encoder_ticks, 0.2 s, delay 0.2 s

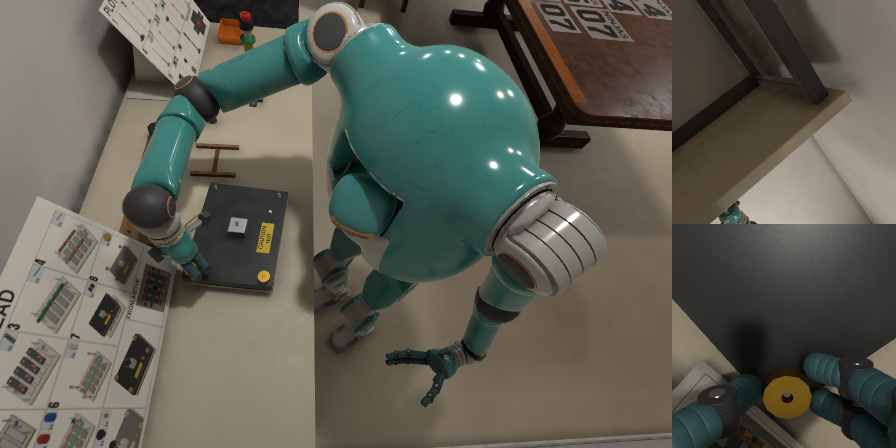R joints 59 41 -47 102 -116 100 132, 443 -132 825, -1 3 -100, -34 94 3, 25, tips 0 -21 145, 12 19 146, -12 22 146. L joints -11 4 36 25 -42 104 -107, 102 323 610, 97 -19 14, 7 81 58, 126, tips 0 75 145, 12 -74 147, -12 -74 147. Torso joints 470. Base. Camera 398 233 1544, -35 -36 -86, -84 53 12
2720,2510,1510,3207,726,3182,3549,25,0,-21,145,12,19,146,-12,22,146,1921,2099,2455,2328,1573,3227,827,126,0,75,145,12,-74,147,-12,-74,147,470,0,0,2048

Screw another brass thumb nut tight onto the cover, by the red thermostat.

2784,2538,1423,3188,782,3134,2974,29,0,-24,146,12,22,146,-12,22,146,1921,2099,2455,2328,1573,3227,827,126,0,75,145,12,-74,147,-12,-74,147,470,0,0,2048
